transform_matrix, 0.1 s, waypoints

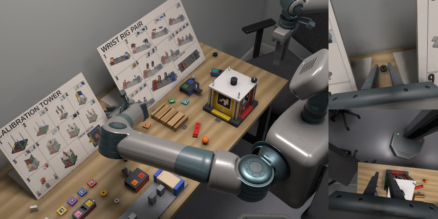R 382 -340 257, 0 0 -100, -11 99 0, 34. L 849 236 20, 83 11 -54, 13 -99 0, 36. Base. Camera -248 848 1275, 53 -46 -71, -68 -73 -3
right matrix: -0.994 -0.109 0.002 0.382 -0.109 0.994 0.005 -0.340 -0.002 0.005 -1.000 0.257; gripper: 0.034
left matrix: 0.535 0.130 0.835 0.849 0.070 -0.992 0.109 0.236 0.842 0.000 -0.540 0.020; gripper: 0.036
base: 0.000 0.000 0.000

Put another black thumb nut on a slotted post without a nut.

right matrix: -0.995 -0.102 0.003 0.382 -0.102 0.995 0.001 -0.340 -0.003 0.001 -1.000 0.257
left matrix: 0.535 0.130 0.835 0.849 0.071 -0.991 0.109 0.236 0.842 0.000 -0.540 0.020; gripper: 0.000
base: 0.001 0.000 0.000
